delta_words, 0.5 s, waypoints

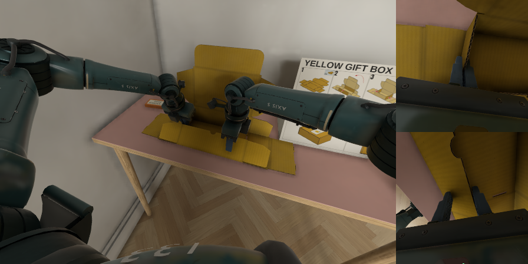R 116 398 405, 4 99 11, 43 -11 90, 40. L -51 403 529, 18 91 37, 89 0 -45, 2. Base. Head 24 41. Camera 436, 0 65 76, 100 0 0

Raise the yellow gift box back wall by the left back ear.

R right 4 down 22 away 4 tipright 1 close 1 L left 1 down 11 near 1 tipnear 2 tipleft 1 close 2 B501500500
